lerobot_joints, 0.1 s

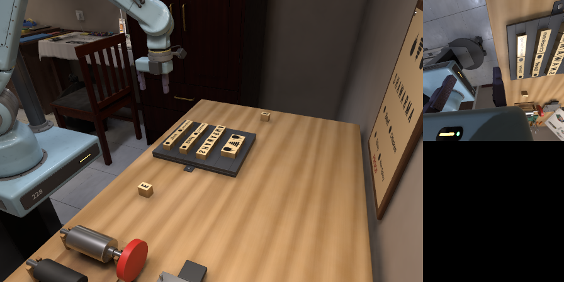R joints -47 21 -10 108 -11 59 108, 415 291 139, 0 1 -100, 100 0 0, 72. Torso joints 448. Base. Camera 843 -388 449, -32 78 -54, 93 37 -1
{"j1.pos": -47.2, "j2.pos": 21.2, "j3.pos": -10.2, "j4.pos": 107.9, "j5.pos": -10.6, "j6.pos": 59.4, "j7.pos": 108.4, "grip.pos": 100, "t1.pos": 447.7, "forward.pos": 0.0, "left.pos": 0.0, "turn_left.pos": 0.0}

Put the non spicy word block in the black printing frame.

{"done": true}
